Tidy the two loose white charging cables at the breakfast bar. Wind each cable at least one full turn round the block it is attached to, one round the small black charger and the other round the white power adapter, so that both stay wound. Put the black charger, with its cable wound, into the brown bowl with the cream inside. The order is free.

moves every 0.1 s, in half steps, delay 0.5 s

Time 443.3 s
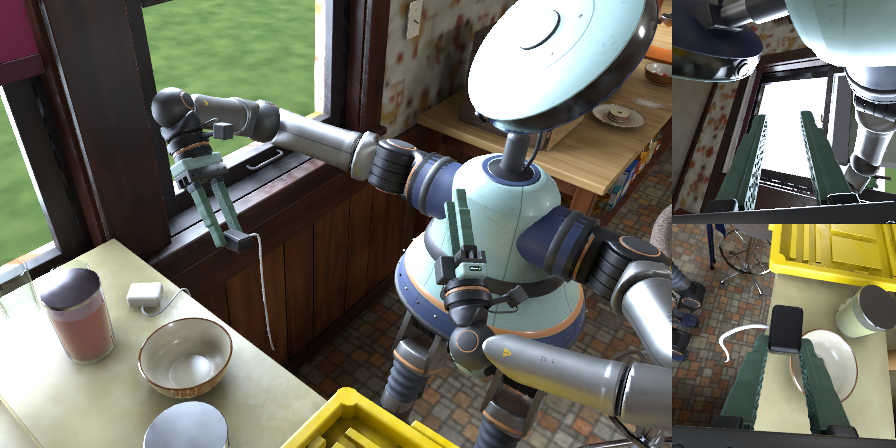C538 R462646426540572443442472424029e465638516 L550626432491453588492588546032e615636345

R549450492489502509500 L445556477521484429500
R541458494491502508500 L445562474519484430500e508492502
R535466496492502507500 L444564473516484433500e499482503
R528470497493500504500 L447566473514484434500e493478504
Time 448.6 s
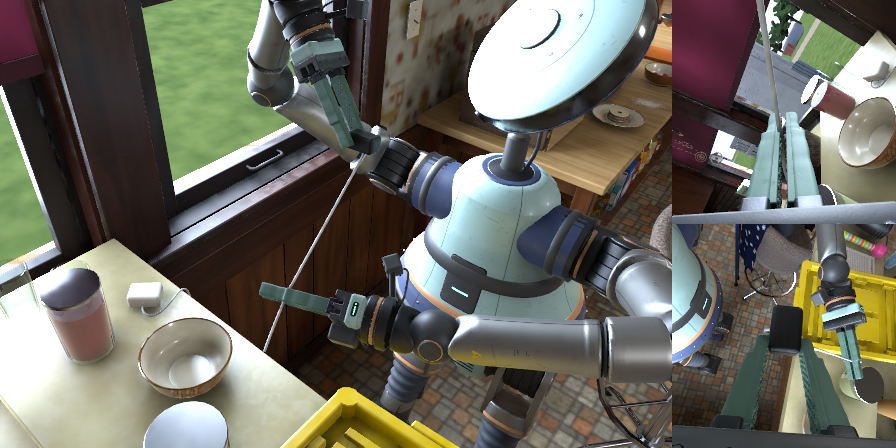C538 R509601425540578452448476418029e472609497 L478629381405498530511590543003e604617353

R487532501499500505500 L513376538427492534500e504454535
R483530499499502505500 L519384556426496532500e505452539
R485526498499502503500 L520408560436498526500
R486520496499502503500 L518440550453498519500
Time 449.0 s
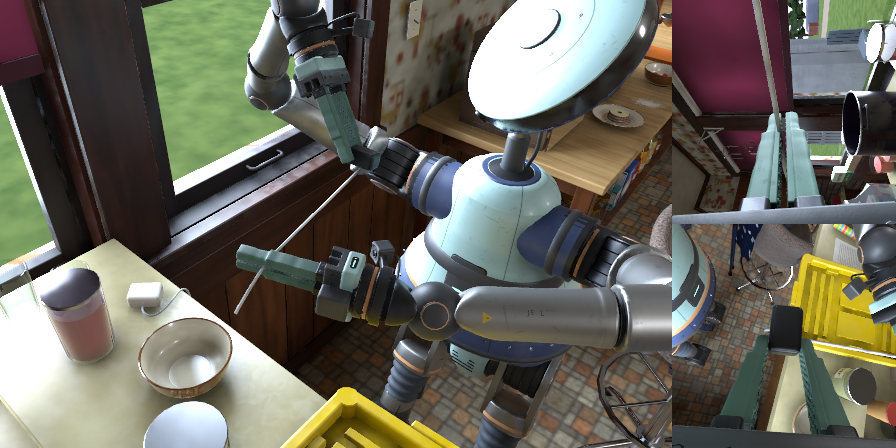C538 R509606424537579451453471417029e470612499 L475606374404488525488599502003e603610357

L510468524474498511500
R497508499 L502486508
R498506501
hold
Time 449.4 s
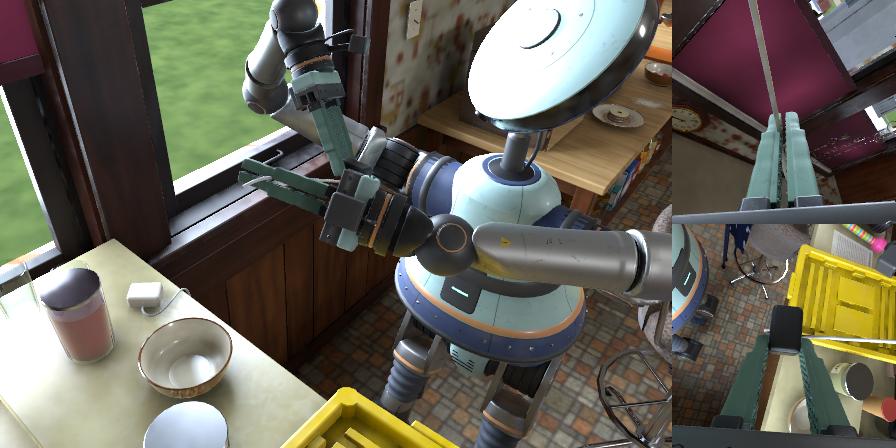C538 R506611424534579449453467418029e469615502 L478580383407479529466580451003e605599365

R498506501 L502496503497500502500
R495510499502502499500 L510480524482500508500
R487514494502504499500 L521466551463500515500
R479516492502506499500 L534458585442502523500
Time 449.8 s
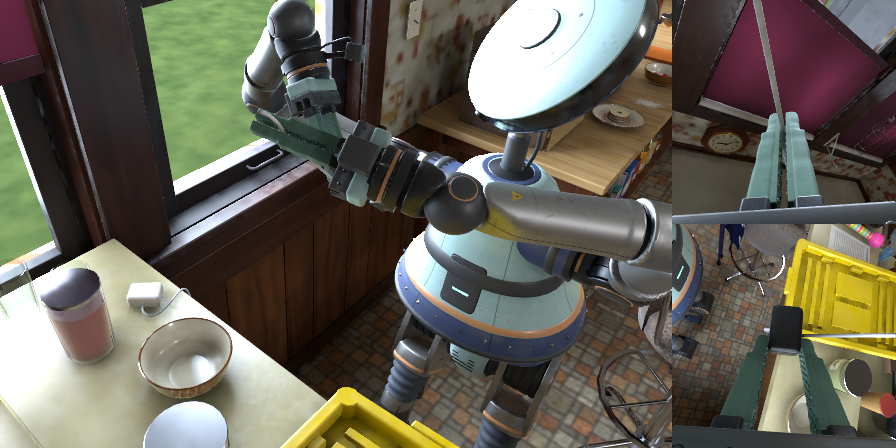C538 R504613424533579447452466419029e468617503 L481572389408478533461564434003e606596369

R471514487500508500500 L545460611427504529500
R465510481501510497500 L553476624418506535500
R463508480502510496500 L557498624417508537500
R462506476502510496500 L558526614417512537500
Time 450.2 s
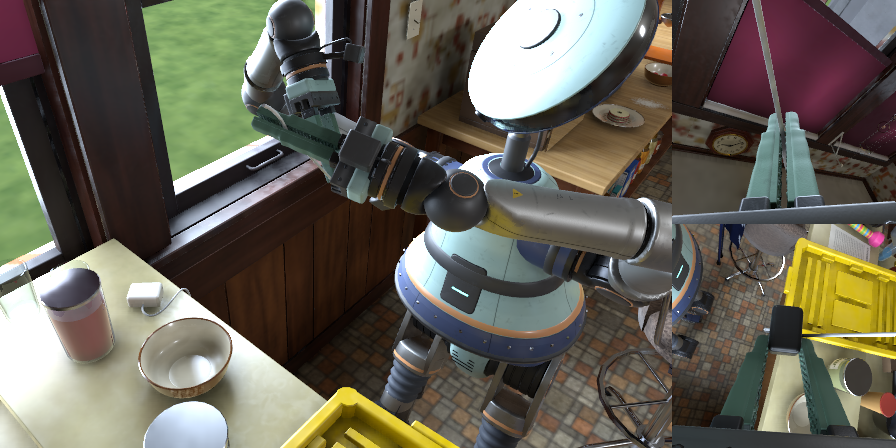C538 R504614423533578447452466419029e468617503 L481570392409477534459559431003e606595369

R462502471503512494500 L559550604415514541500
R462498471503512494500 L556574587417514544500
R464496470503512494500 L553596571416516547500e505522474
R466494469503510494500 L542612547419518548500e497530467
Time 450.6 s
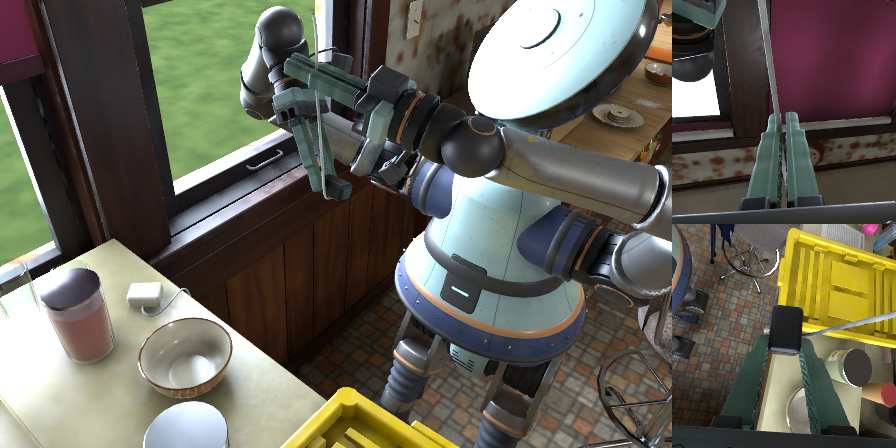C538 R497617420531578446446468422029e467619502 L492563417415480549450500414003e611590374

R466492474503510494500 L534626533418520551500e487542459
R471490478503512494500 L525634515424520552500
R478488483503512494500 L519634505429522553500
R493478492 L515632498429522561500
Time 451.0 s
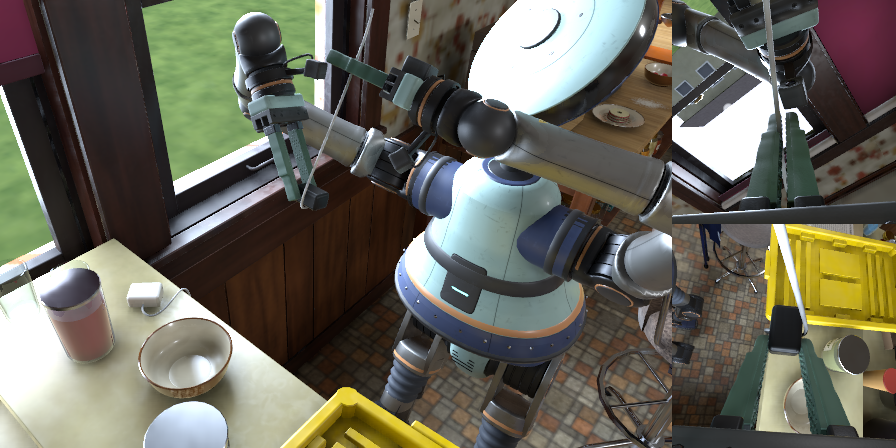C538 R489617415530578445439472426029e467619498 L504575438425491565454436439003e613593369

R506472503501502497500 L510626497432522566500
R519468512 L501616490434520569500
R523468515499500498500e509482504 L491600485439518569500
R523472515e508484509 L484578481449512558500
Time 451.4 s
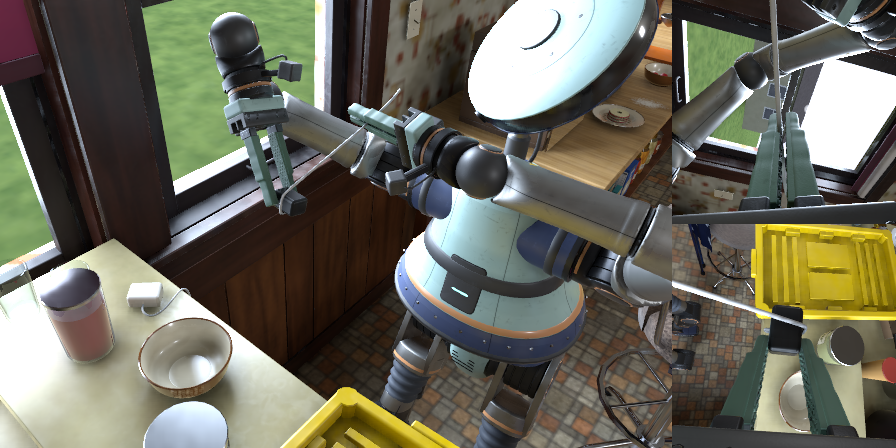C538 R482615410530578445432477430029e467617494 L511602443434506575483402492003e609605359

R516480511498500497500e505490509 L483558482461508544500
R509486507e503496505 L489534490479504524500
L497518499492502507500
hold
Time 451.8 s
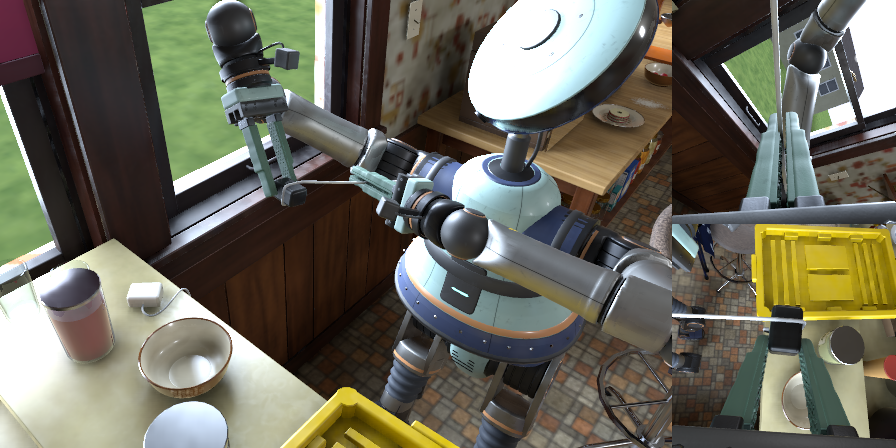C538 R485610411531578447432480430029e469613493 L511627440439512579533414539003e603622351

hold
hold
hold
hold
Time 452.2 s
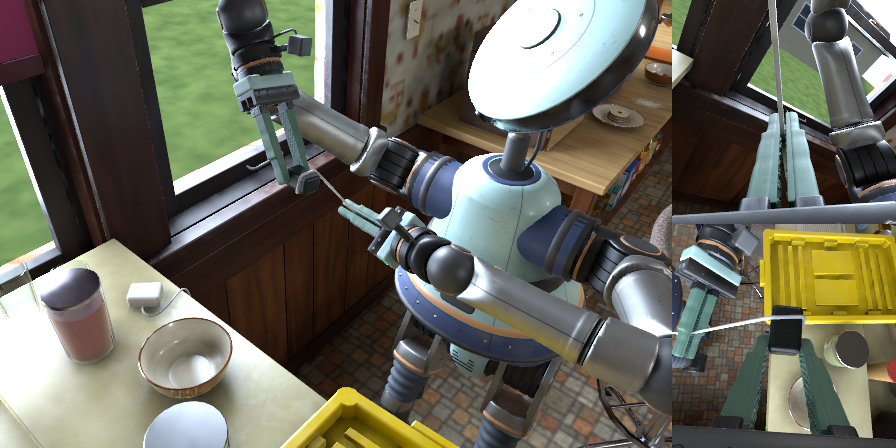C538 R488608413532579448433480429029e470612494 L507636437439513578556438555003e602629349

hold
hold
hold
hold
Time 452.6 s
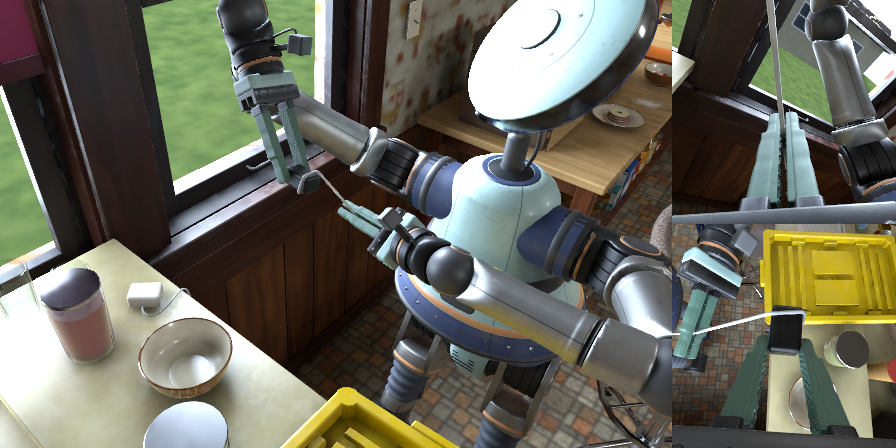C538 R488608413532579448433480429029e470612494 L507636437439514578556439555003e602629349

hold
L500506507
L483506519
L465504535
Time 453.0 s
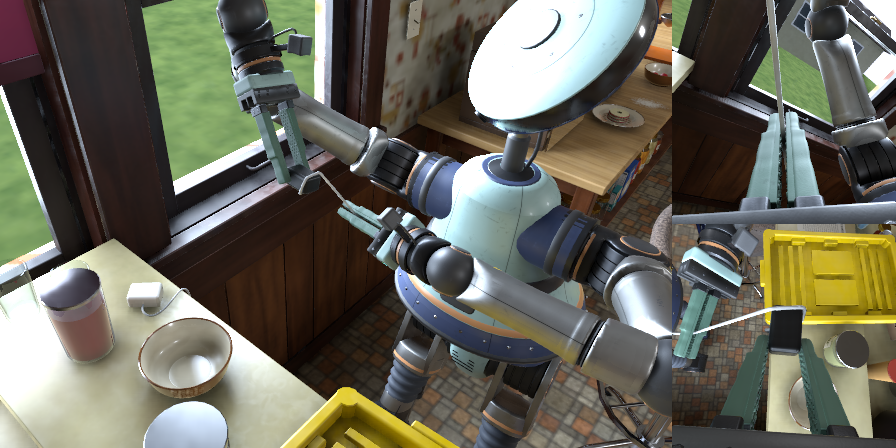C538 R488608413532579448433480429029e470612494 L507636437439514578556439555003e602629349

L449502544
L445498544
L452498537
L462498530
L476502521
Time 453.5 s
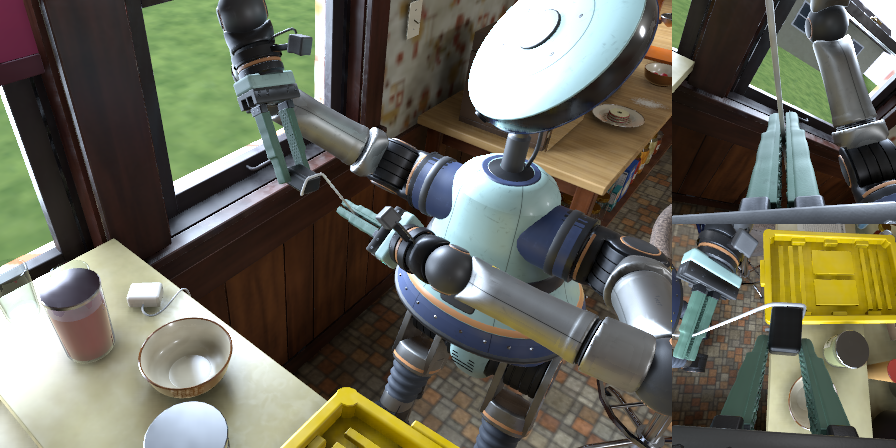C538 R488608413532579448433480429029e470612493 L505636439439514578556439555003e597628351

L488504514
L495506508
hold
hold
